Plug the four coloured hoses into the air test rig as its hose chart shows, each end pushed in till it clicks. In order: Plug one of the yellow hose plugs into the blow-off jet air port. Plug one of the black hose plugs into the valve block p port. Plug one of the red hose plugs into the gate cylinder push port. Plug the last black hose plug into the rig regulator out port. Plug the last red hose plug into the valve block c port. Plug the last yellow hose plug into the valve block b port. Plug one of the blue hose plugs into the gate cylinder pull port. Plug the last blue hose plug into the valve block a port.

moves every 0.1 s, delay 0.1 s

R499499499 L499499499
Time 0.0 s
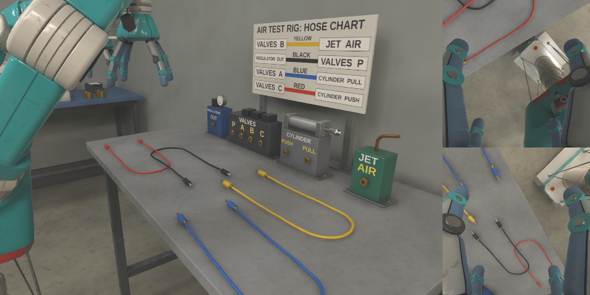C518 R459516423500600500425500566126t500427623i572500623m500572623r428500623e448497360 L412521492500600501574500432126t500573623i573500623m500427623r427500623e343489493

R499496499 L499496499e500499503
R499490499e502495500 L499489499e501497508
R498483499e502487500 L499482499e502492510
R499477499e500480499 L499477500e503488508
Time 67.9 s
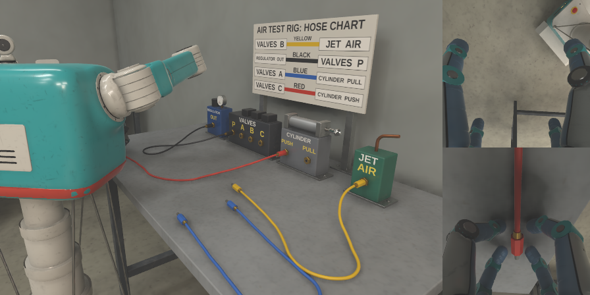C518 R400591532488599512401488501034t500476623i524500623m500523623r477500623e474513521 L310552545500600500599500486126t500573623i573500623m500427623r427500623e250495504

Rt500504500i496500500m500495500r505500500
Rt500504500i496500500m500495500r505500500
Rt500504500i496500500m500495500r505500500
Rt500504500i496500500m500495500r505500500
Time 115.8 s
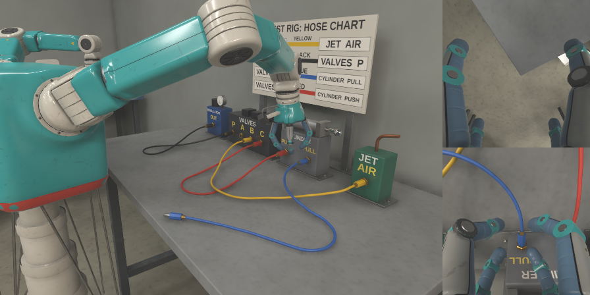C518 R546566456514599509520489597041t500473623i527500623m500527623r473500623e503493390 L377552569500600500573500432126t500573623i573500623m500427623r427500623e304495570

R499499500
hold
hold
hold
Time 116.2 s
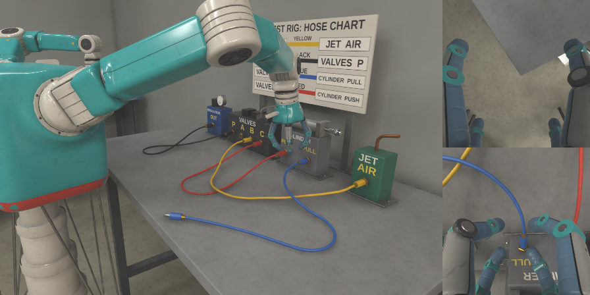C518 R546566456513599509520489597041t500473623i527500623m500527623r473500623e503493390 L377552569500600500573500432126t500573623i573500623m500427623r427500623e304495570

B500500496
B499500483
B499500465
R499498497 L500498498 B499499449
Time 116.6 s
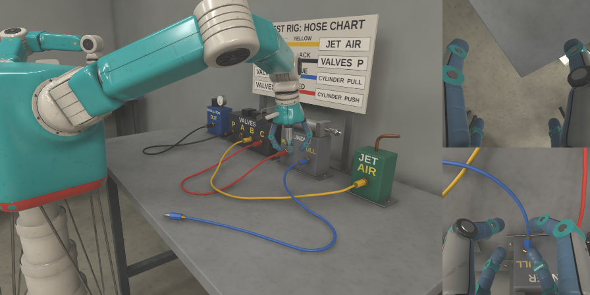C518 R545566448514599508524489596041t500473623i527500623m500527623r473500623e500493385 L382552569500600500570500428126t500573623i573500623m500427623r427500623e309495573

R500499497 B498498440
R501499499500501500500 B498496435
R499498499 B499495436
B498492447
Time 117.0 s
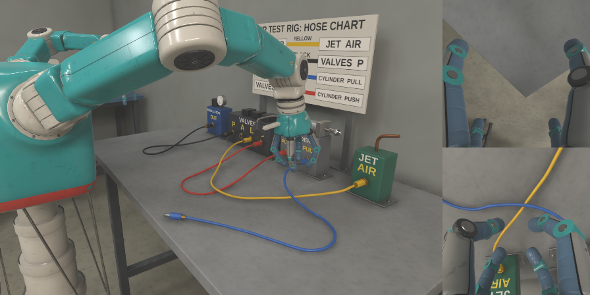C518 R542566418515599505542489590041t500473623i527500623m500527623r473500623e486493364 L402552567500600500556500417126t500573623i573500623m500427623r427500623e332495584

B498490461
R499498501 B499489477
R500499501
R500499502500499500500 L499499500
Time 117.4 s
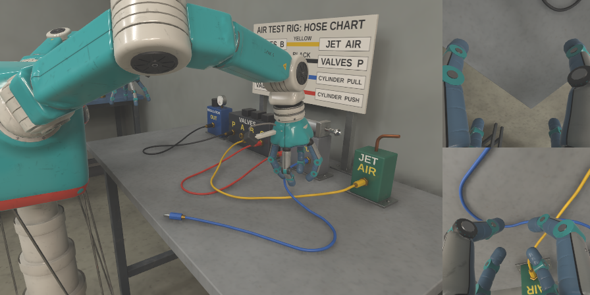C518 R539566407515599504548489587041t500473623i527500623m500527623r473500623e479493357 L411552565500600500550500413126t500573623i573500623m500427623r427500623e341495587

hold
hold
hold
hold
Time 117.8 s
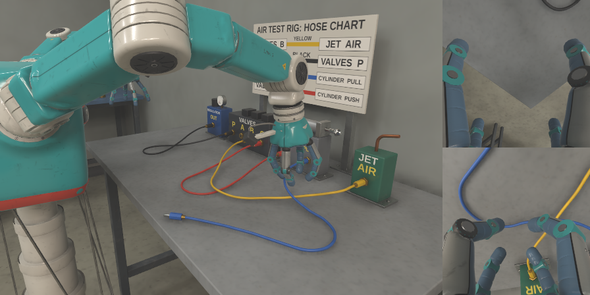C518 R538566407515599504548489587041t500473623i527500623m500527623r473500623e479493357 L410552565500600500550500413126t500573623i573500623m500427623r427500623e341495587

hold
R483500500500499500500 B500500500
R468502501500496500500
R464502500500484500500
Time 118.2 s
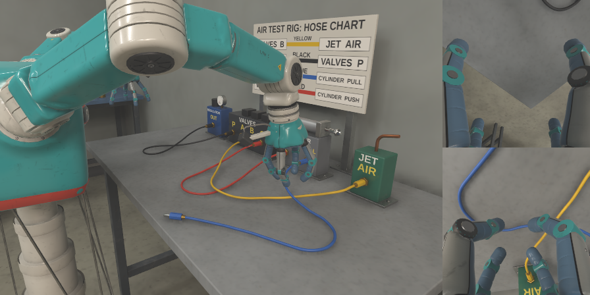C518 R532567407515599504545489588041t500473623i527500623m500527623r473500623e476493353 L410552565500600500549500413126t500573623i573500623m500427623r427500623e341495587

R467501501500472499500
R471502501500467499500
R474502501500465500500
R476501501500465500500
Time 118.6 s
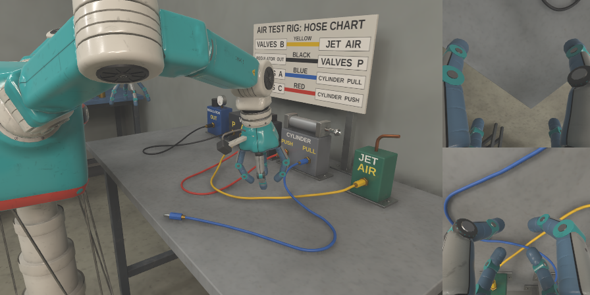C518 R519568408512599511501489599041t500473623i527500623m500527623r473500623e471496345 L410552565500600500550500413126t500573623i573500623m500427623r427500623e341495587

R477500501500465500500
R478501500499465500500
R479501501500465499500e494501494
R479501501500465499500e494499495
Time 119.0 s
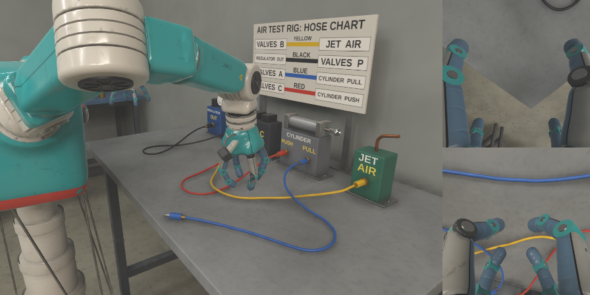C518 R509569408505599516452488587041t500473623i527500623m500527623r473500623e467497341 L410552565500600500549500413126t500573623i573500623m500427623r427500623e341495587

R479500501500465500500
R480501500500465500500
R480502501500465499500
R479502501500465499500
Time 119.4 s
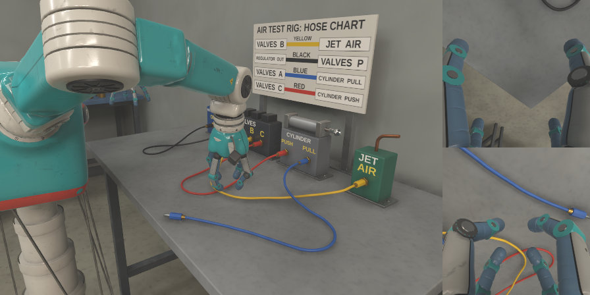C518 R501569408496599517415488551041t500473623i527500623m500527623r473500623e466498339 L410552565500600500549500413126t500573623i573500623m500427623r427500623e341495587

R479502501499465500500
R479502501499465500500
R478503502500465500500
R477505501500465500500
